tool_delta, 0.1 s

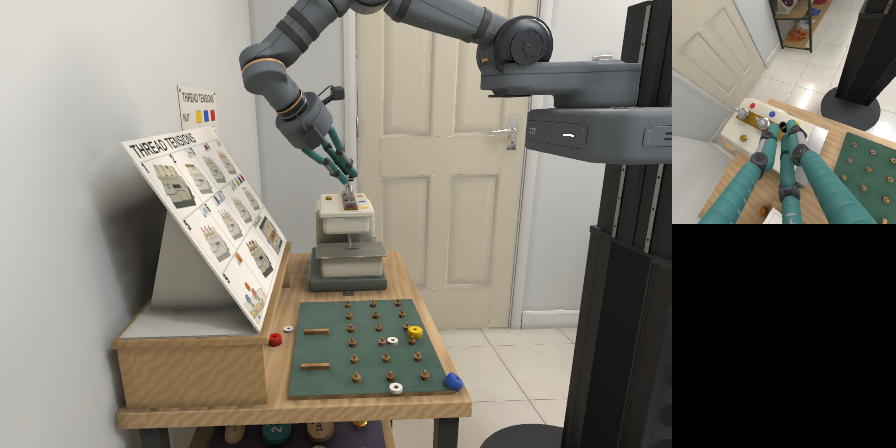R 21 149 964, 50 71 49, 84 -27 -47, 15. Base. Camera 413, -1 26 96, 100 2 0

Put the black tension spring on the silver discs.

R500495503501503484494 B500500500
